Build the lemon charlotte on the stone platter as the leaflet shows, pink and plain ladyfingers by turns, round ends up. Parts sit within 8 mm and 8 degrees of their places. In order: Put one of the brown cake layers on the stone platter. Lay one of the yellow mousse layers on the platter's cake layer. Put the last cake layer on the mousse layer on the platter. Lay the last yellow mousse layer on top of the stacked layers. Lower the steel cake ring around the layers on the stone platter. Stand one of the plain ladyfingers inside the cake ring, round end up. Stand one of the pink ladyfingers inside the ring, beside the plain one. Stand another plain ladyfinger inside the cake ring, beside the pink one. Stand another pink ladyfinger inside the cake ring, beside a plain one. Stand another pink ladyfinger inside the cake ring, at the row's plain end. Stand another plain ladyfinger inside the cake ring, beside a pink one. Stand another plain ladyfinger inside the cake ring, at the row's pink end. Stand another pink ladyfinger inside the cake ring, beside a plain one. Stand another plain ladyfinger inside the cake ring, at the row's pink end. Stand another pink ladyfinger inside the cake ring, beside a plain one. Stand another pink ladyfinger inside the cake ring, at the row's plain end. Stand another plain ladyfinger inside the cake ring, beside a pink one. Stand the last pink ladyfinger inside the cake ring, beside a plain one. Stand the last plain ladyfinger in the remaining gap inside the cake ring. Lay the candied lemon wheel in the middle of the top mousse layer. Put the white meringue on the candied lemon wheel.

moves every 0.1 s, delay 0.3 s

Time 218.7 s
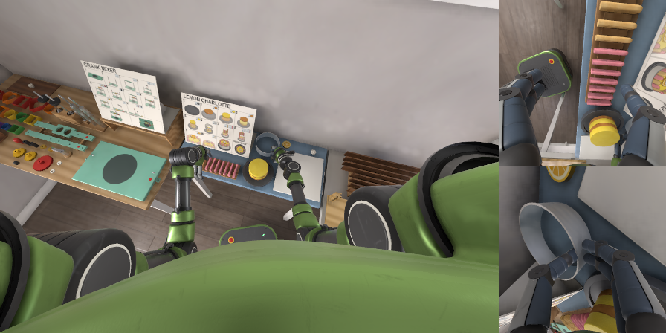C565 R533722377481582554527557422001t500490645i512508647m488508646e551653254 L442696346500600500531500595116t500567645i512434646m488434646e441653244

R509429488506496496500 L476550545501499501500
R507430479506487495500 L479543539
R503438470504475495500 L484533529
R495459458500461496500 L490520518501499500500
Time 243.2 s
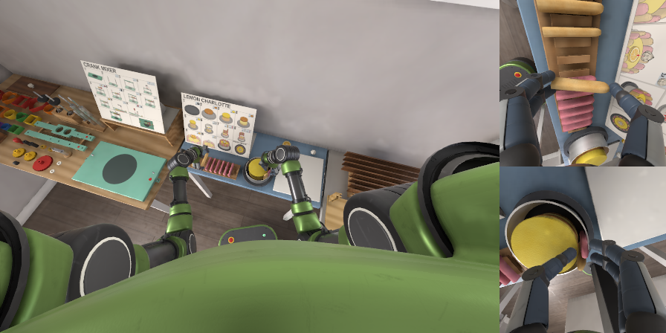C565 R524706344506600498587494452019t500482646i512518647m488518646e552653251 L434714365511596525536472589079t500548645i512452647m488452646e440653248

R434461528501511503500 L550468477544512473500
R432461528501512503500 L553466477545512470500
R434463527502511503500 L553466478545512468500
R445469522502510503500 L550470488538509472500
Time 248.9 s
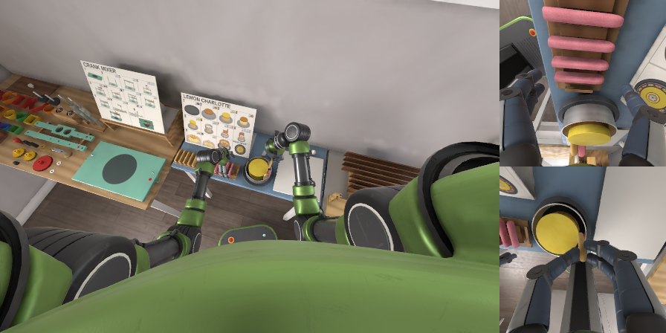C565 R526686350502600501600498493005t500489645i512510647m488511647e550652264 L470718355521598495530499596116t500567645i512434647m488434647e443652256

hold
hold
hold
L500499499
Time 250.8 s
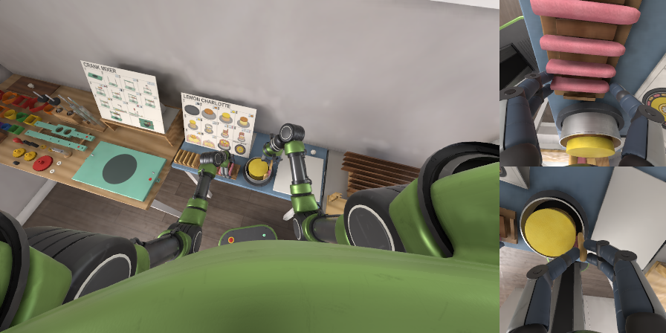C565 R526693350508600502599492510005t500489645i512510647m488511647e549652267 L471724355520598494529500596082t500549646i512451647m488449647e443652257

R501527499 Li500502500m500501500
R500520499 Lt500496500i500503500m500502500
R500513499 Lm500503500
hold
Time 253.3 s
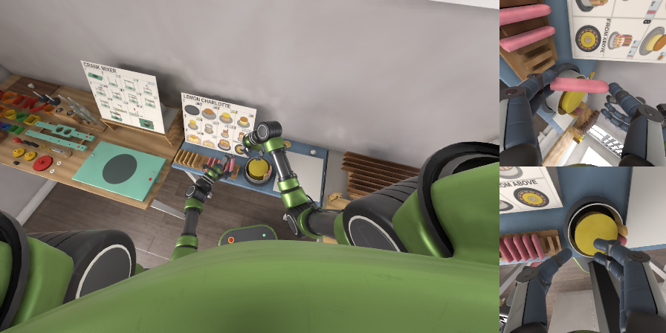C565 R503689357504600499596495471032t500475645i512524647m488524647e544651274 L474700350556553564523416549079t500547645i512453647m488450647e442651227

L523491527512501493500
R497497499501502501500 L523496524
L518498518
L511498510501500500500
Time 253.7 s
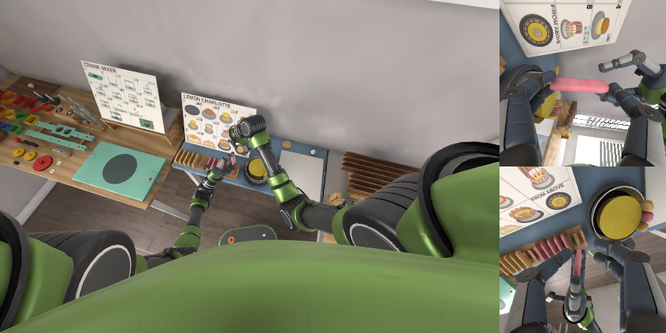C565 R486680361501600499584499446032t500475645i512524647m488524647e540650279 L477690353566503575501400503079t500547646i512453647m488450647e442653242

L506499504
hold
hold
hold
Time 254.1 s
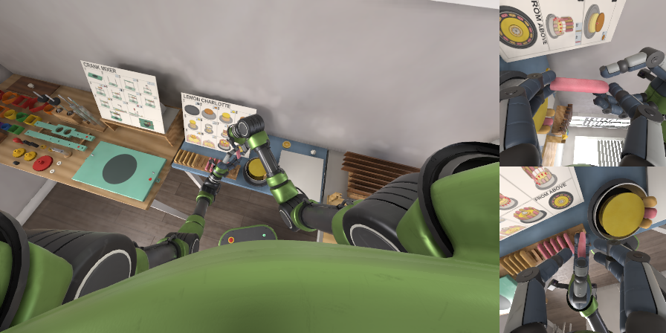C565 R485679361500600500583500444032t500475645i512524647m488524647e539650279 L483689359567498575498400499079t500547645i512453647m488450647e442652251

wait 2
R500500499500497500500t500505500i500494499m500494499
R499501500500494500500
R499501500500494500500i500495500m500494500
R500501500t500505500i500496500m500495500
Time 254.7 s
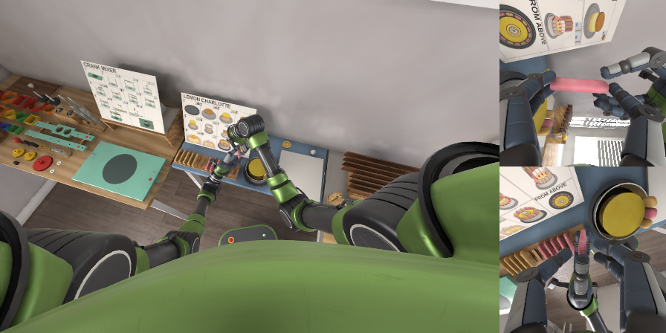C565 R485680361500600500583500444032t500475645i512524647m488524647e539650279 L484689360567498575498400499079t500547646i512453647m488450647e442652252

Rt500505500i500496500m500495500
Ri500495500m500495500
Rt500505500i500496500m500495500
Rt500505500i500496500m500495500
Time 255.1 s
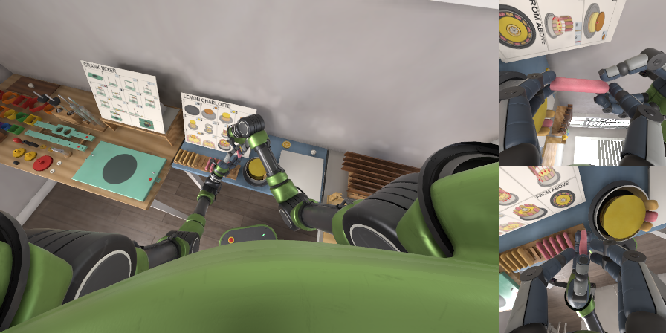C565 R485680361500600500586500449022t500480645i512519646m488518647e539649279 L484689360567498575498400499079t500547645i512453647m488450647e442652252

Ri500495500m500495500
Rt500500501m500500499 L500499499
Rt500502499i500499500m500497499
Rt500508497i500496498m500494498 Lt500497500m500504500
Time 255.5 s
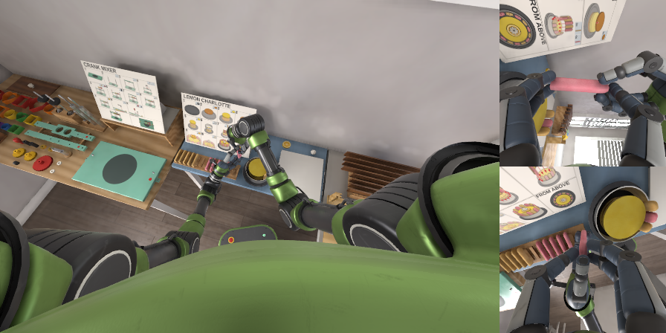C565 R485680361500600500586500449010t500486645i512514646m488513647e539649279 L484689360567498575498400499079t500547645i512453647m488450647e442652252

Rt500513494i500493496m500490496
Rt500511495
Rt500511495i500492497m500490496
hold
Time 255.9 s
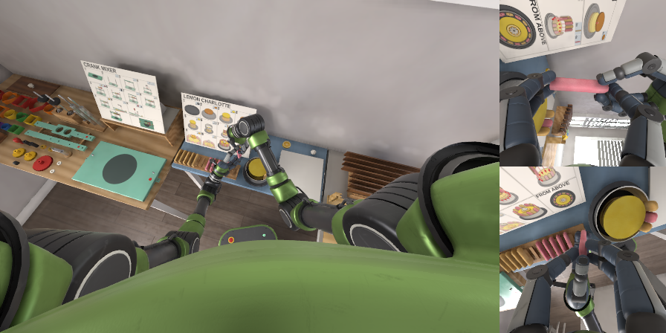C565 R485680361500600500586500449009t500487646i512512647m488512647e539649279 L484689360567498575498400499079t500547645i512453647m488450647e442652252

Lm500503500
Rt500511495m500490496 Lt500499500i500501500m500501500
Ri500491497 L498500497t500501500i500499500m500499500
Rt500512495m500489496 L494500493499500501500t500502500i500498500m500498500
R502499500 L489502488497499502500t500504500i500496500m500496500
R505499503502497501500 L485507486488498508500t500505500i500495500m500495500
R509499504506492503500 L482514487477496514500t500513500i500488500m500488500
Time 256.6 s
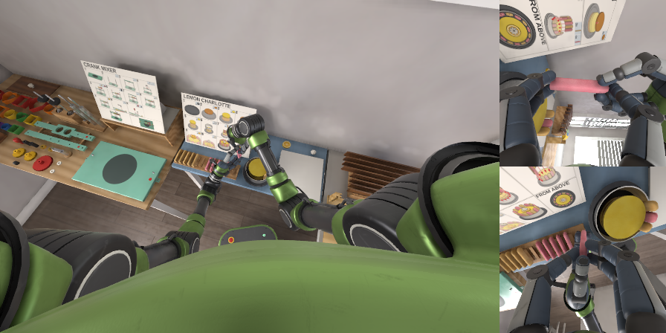C565 R485680361500600500586500449006t500489645i512512646m488511646e539649279 L484689360567498575498400499080t500548645i512453647m488449647e442652252

R513500503514482506500 L481522491465493521500t500516500i500484500m500486500
R516501500522472508500 L481527495456491525500m500490500
R517501497529465508500 L481526498456490524500
R517501495533461507500 L481523501460490522500t500503500
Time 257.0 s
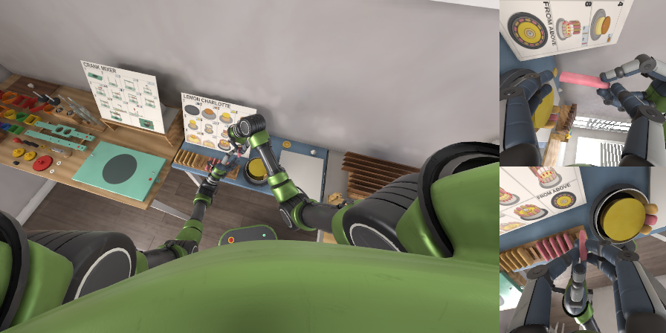C565 R486680362499600502587502452006t500489645i512512646m488511647e540649279 L480691356565510575505400509092t500554646i512447647m488444647e441653243

R517501495536460504500 L482519503466490518500
R517502495539459500500 L485517504470491516500
R517502495541459495500 L487516504471492514500
R516502494542460490500 L488516504472493513500
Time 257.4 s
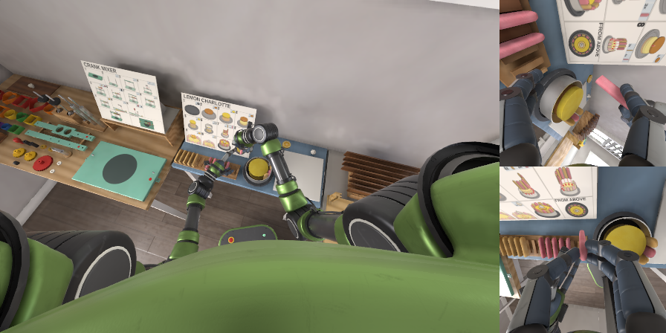C565 R490680363487596525597517484006t500489645i512512646m488511647e546652269 L475701356552557564527418551116t500567646i512434647m488434647e441652231

R516501494542462485500 L488517504469493514500
R517502494541464480500 L486522504465492515500
R517502494540466475500 L485524505461491516500
R518502494538467469500 L484524504463491515500
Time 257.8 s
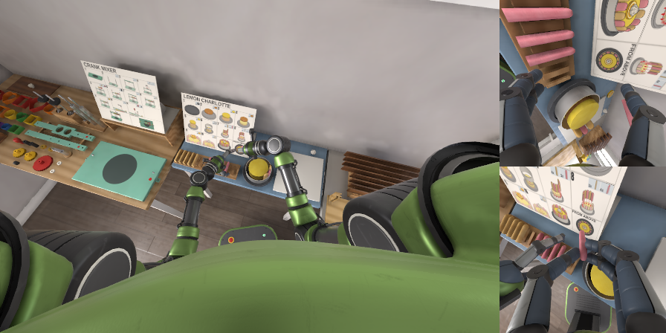C565 R495681362473580553594510533006t500489645i512512646m488511647e551653257 L471707356537581545533443575117t500568646i512434647m488434647e441652234

R518502494537467464500 L486519504468492512500
R519502494534468458500 L490511501479494508500
R519501494530469454500 L495505500488497505500
R519500494524470450500
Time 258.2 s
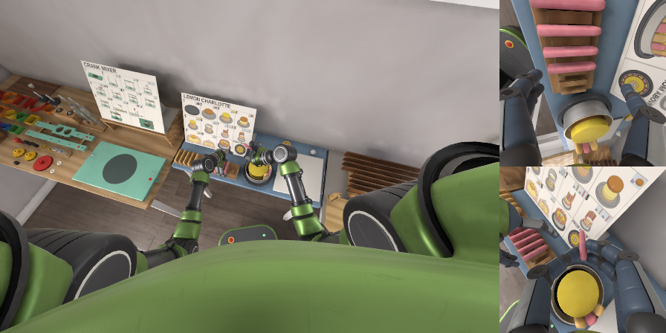C565 R500681362467563571577475559006t500489645i512512646m488511647e553652249 L467714357523596518534475591117t500568646i512434647m488434647e441653248

R519500495519471448500
R519500496513471446500i500490496
R519499497507470445500
R519498498501468445500
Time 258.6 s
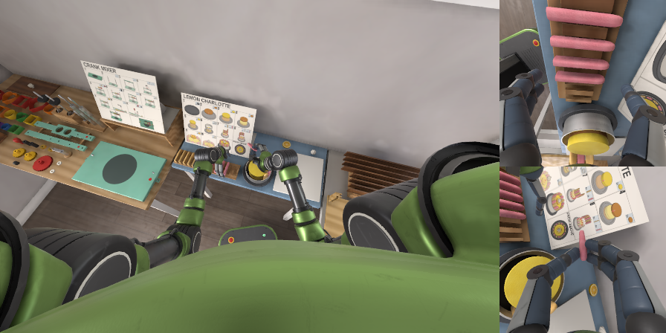C565 R506682360466550579526424560006t500489645i512512646m488511647e555652244 L464718357513599496529500596117t500568646i512434647m488434647e442652257

R518498498496467447500
R517498498490465449500
R517498498485463452500
R516498499481460455500
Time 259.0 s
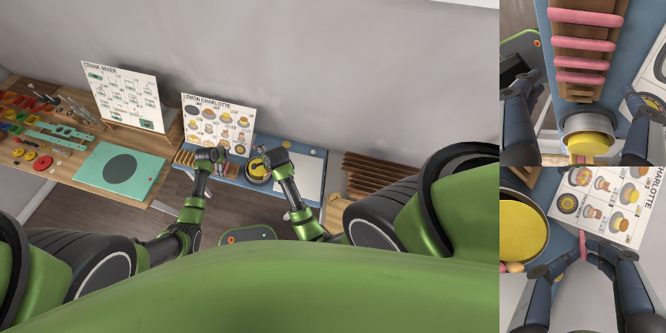C565 R512682359472560575462421549006t500489645i512512646m488511647e555652248 L464718357513599496529500596117t500568646i512434647m488434647e443652258

R516498499477458459500
R516499499473456464500
R516499499471455469500
R515502499470456475500
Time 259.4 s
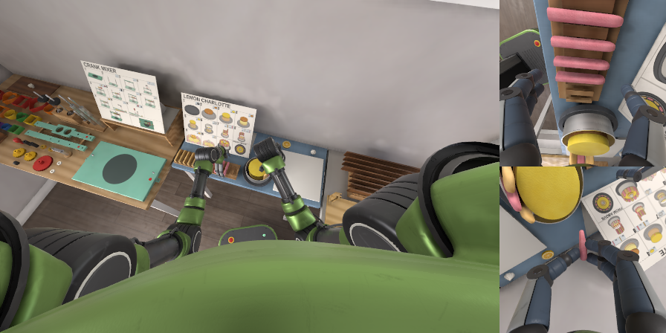C565 R518683358482580557414460530006t500489645i512512646m488511647e551653257 L464718357513599496529500596117t500568646i512434647m488434647e443652257

R514505500472460481500
R510508499478470487500
R507510499486481492500
hold
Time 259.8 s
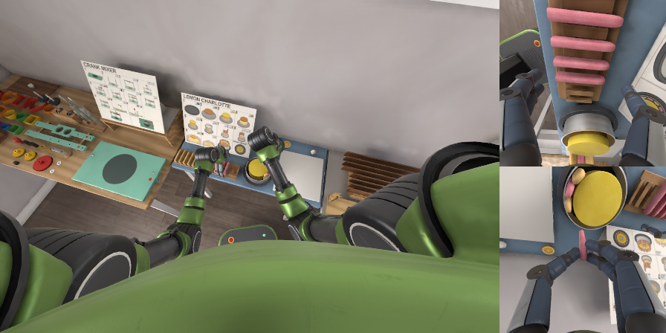C565 R523683357494597525400496491006t500489645i512512646m488511647e546652267 L464718357513599496529500596117t500568646i512434647m488434647e443652257

hold
hold
R500500499
hold
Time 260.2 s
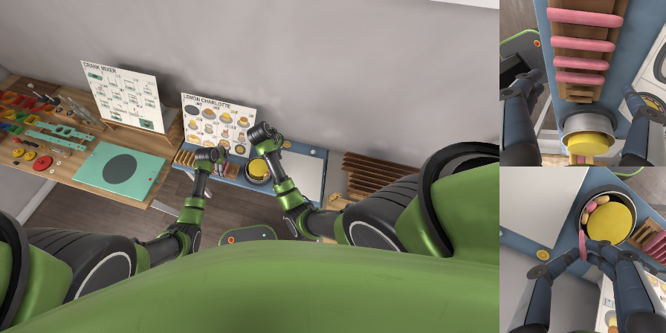C565 R525686357502600504406503466006t500489645i512512646m488511647e544651272 L464718357513599496529500596117t500568646i512434647m488434647e443652257

Rt500511495i500490495
hold
hold
R501501499499499502500 L500502499t500495500i500504500m500504500
R501503500499497503500 L501506499t500488500i500511500m500511500
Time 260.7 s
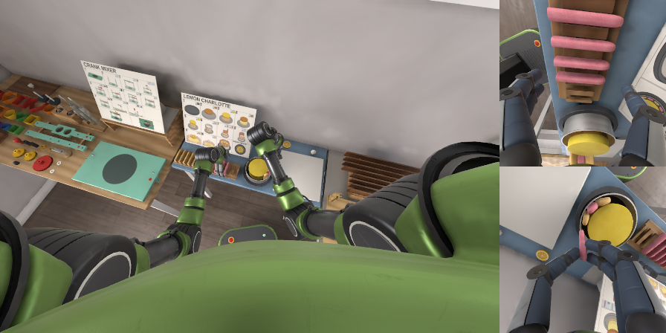C565 R526686357502600504407503465006t500489645i512512646m488511647e544651272 L464718357513599496529500596117t500568646i512434647m488434647e443652257

R502507500498496505500 L502512498i500511500m500511500
R502512500498495506500 L503516498t500489500i500511500m500511500
R502518500498496505500 L502515498t500490500i500511500m500511500
R501522499499497504500 L502512499t500497500i500502500m500502500
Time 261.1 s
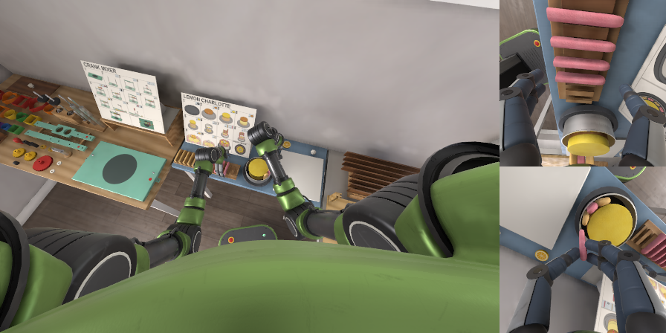C565 R526687357501600503407502464005t500489645i512512646m488511647e544651272 L464719357513599496529500596108t500563646i512438647m488438647e443652257

R500525499 L501508499t500498500i500502500m500502500
R500526498 Lt500499500
R500529498 Lt500496500i500503500m500503500
R500531499 Lt500500499i500500499m500500499
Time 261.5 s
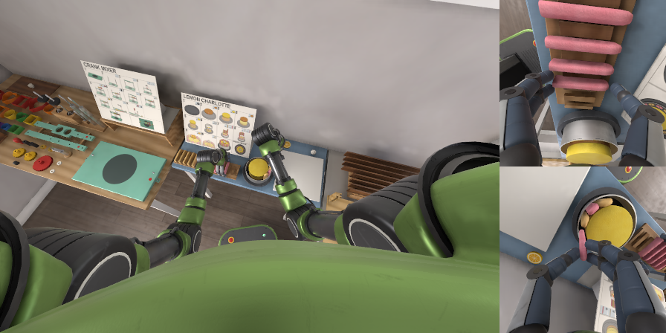C565 R526691357496600501408497460005t500489645i512512646m488511647e545652271 L464723357513599495530501596084t500551646i512450647m488450647e443652258

R500530499 Lt500497500i500503500m500503500
R501527499
R501520499 Lt500496500i500504500m500504500
R501513499t500510496i500490496m500488495
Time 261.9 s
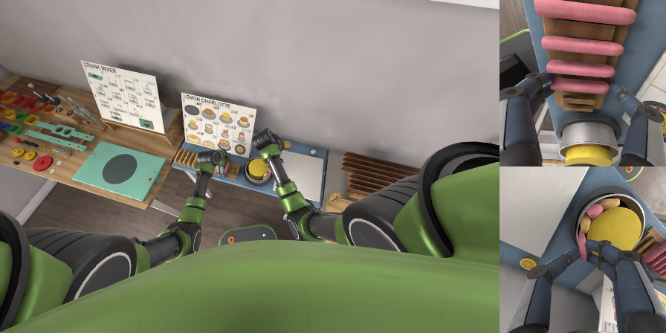C565 R526700357494600501409495459005t500489645i512512646m488511647e546652269 L465724357513599496529500596082t500549646i512451647m488450647e443652258

hold
Lt500496500m500503500
hold
R500500499
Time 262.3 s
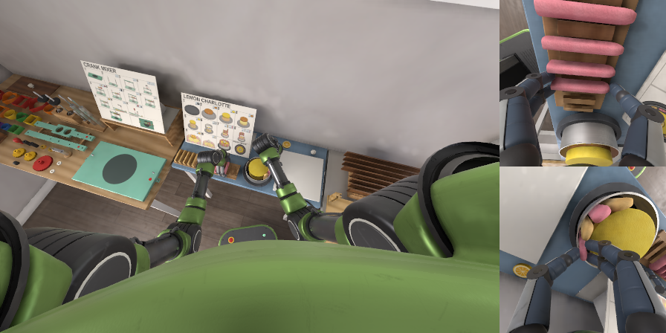C565 R526707357494600501409495459005t500489645i512512646m488511647e546652269 L465724357513599496529500596080t500549645i512452647m488451647e443652258

Lt500497500
hold
Rt500508497i500492497m500491496 L500498499t500498500i500501500m500502500
Rt500503499i500497499m500497499 L500494499t500499500
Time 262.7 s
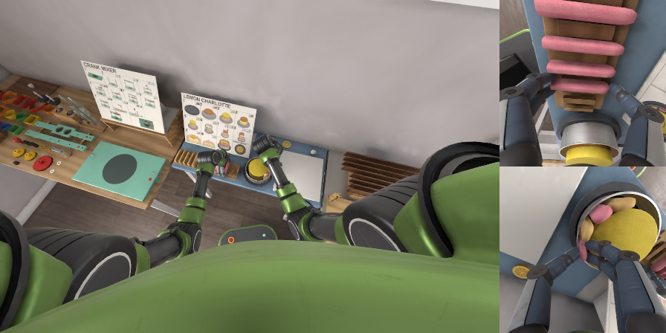C565 R526708357494600501409495459005t500489645i512512646m488511647e546652269 L465724357513599496529500596079t500548645i512453646m488452646e443652258

R500499499t500499500i500501500m500501500 L500489499502501499500
Rt500498500i500502500m500502500 L501480497507504497500
R500498499t500497500i500503500m500503500 L501473495514508495500t500498500
R500494499t500496500i500504500m500504500 L501467492523513491500t500497500i500502500
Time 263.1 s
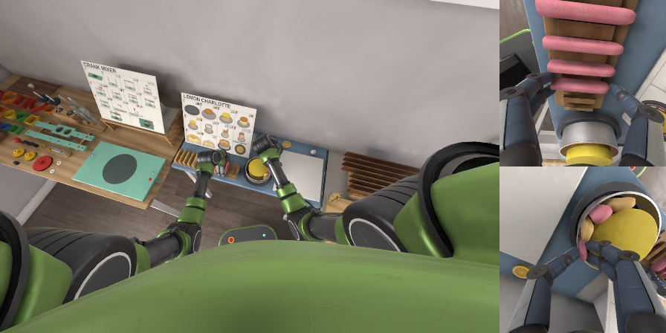C565 R526708357494600501409495459006t500489645i512512646m488511647e546652269 L465724357513599496529500596079t500548645i512452646m488452646e443652258

R498487498500498500500t500489500i500511500m500511500 L501465489531517487500
R491477498500491500500i500509500 L500466488535519483500
R482468498500481499500 L499466489537520480500t500498500
R469464497500468499500 L499466490538520477500
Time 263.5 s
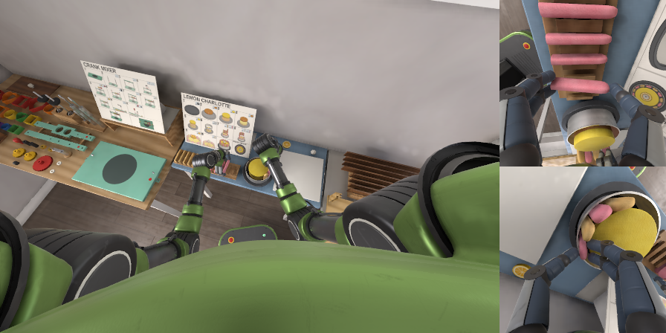C565 R526707357494600501409495459014t500484645i512516646m488515647e546652269 L465716356519598509538484591079t500548645i512453646m488452646e442652251

R458463497500457498500 L499465491539521473500i500501500
R450464496500448498500 L500462492540523468500t500499500
R446464496501443498500 L499459492541524464500m500501500
R444464495502440498500 L499457493540524460500
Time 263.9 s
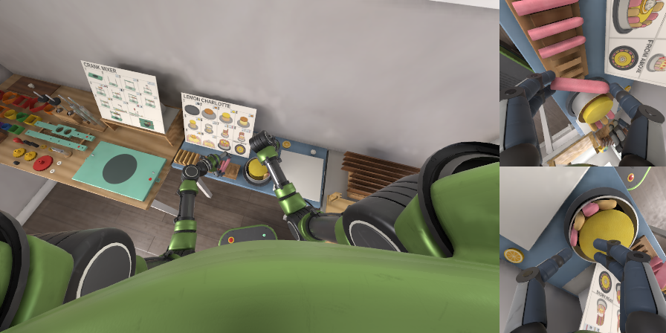C565 R522700357495600500416496445031t500476645i512524646m488524647e545652269 L466707353540586532548450572079t500548645i512453646m488452646e442653238

R443463495502440499500 L499458493537524458500t500498500
R443463495502440499500 L506464497531521462500m500502500
R445464496502442500500 L515471501523517469500
R453470496502450500500 L526481507515511479500
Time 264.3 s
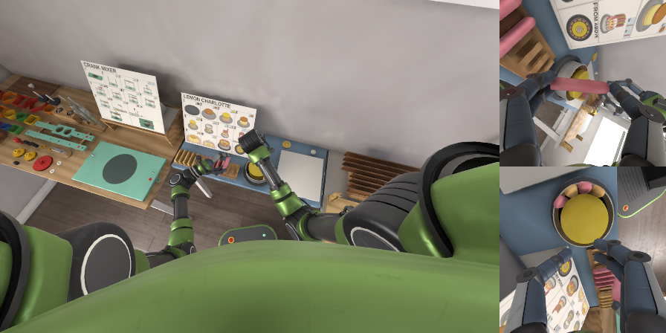C565 R504688356498600498466497406032t500476645i512524646m488524647e544652269 L468694351578543545533410528080t500548645i512452646m488452646e442653242

R464476497502461500500 L535489510
R478484497501475500500 L534495510
R489491498 L528498508
L518499505500501500500
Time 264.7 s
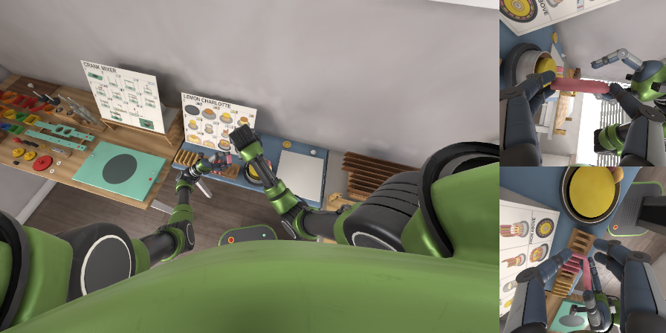C565 R488677355500600499524499403032t500475645i512524646m488524647e540651272 L473685351593505536505400502079t500548645i512452646m488452646e437651259

hold
hold
hold
hold
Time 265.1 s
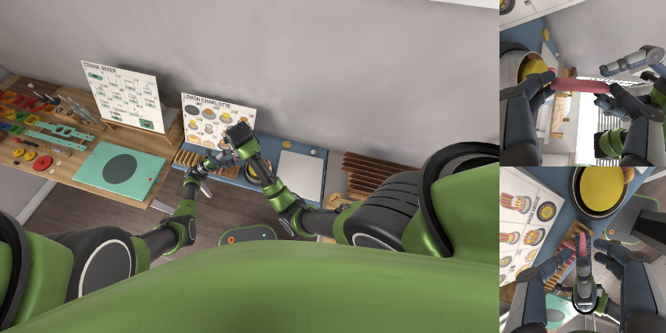C565 R483675354501600500539500408032t500475645i512524646m488524647e538650274 L480684353594502535502400500079t500548645i512452646m488452646e438650264

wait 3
R501500498t500502500i500497500m500496499
Rt500504500i500496500m500494499
R501500498m500494500
Rt500504500i500496500m500495500
Rt500504500i500496500m500496500
